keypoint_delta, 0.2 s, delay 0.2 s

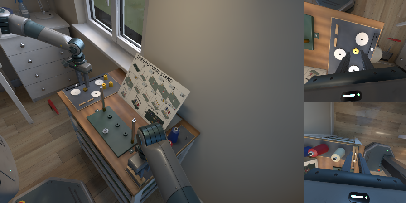R 49 666 252, 0 100 0, -73 0 -69, 22. L -342 733 800, 0 100 -1, -90 0 44, 41. Base. Camera 798, 9 72 69, 99 -13 0

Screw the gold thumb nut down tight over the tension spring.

R500500500501500500501500500 L499506502500500501501500502 B500500500
